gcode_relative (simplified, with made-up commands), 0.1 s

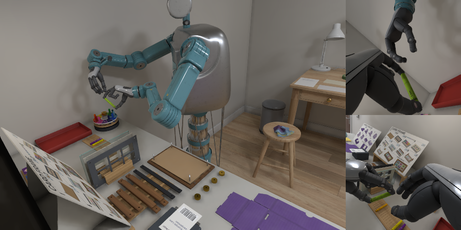R 519 59 1096, -34 33 -88, 37 91 20, 25, tips 15 27 124, 24 67 125, 7 67 125. L 477 110 1047, 76 2 -65, -64 19 -74, 44, tips 16 -6 125, 15 -86 125, 7 -44 63. Base. Camera 235 1212 1496, -6 -89 -46, -99 11 -8

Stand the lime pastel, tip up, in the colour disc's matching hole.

T1 G91 G1 X-4.1 Y6.1 Z-5.0 A0.2 B0.7 C1.6 S25.4
T2 G91 G1 X-3.1 Y-2.6 Z-1.3 A0.7 B-3.2 C-3.1 S28.6
